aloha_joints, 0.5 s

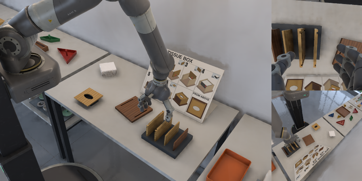R joints 41 56 10 102 -24 30 -126, 503 -277 140, -1 4 -100, -13 99 4, 109, tips 0 -71 176, 30 61 178, 0 61 178, -30 61 178. Torso joints 927. Base. Camera -181 -874 974, 53 58 -62, 74 -68 0
[0.722, 0.970, 0.181, 1.777, -0.414, 0.526, -2.196, 0.72, 0.000, -0.071, 0.176, 0.030, 0.061, 0.178, 0.000, 0.061, 0.178, -0.030, 0.061, 0.178, 0.927, 0.000, 0.000, 0.000]

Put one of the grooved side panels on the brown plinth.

[0.719, 0.995, 0.176, 1.770, -0.413, 0.494, -2.182, 0.47, 0.000, -0.053, 0.176, 0.030, 0.038, 0.178, 0.000, 0.038, 0.178, -0.030, 0.038, 0.178, 0.927, 0.000, 0.000, 0.000]
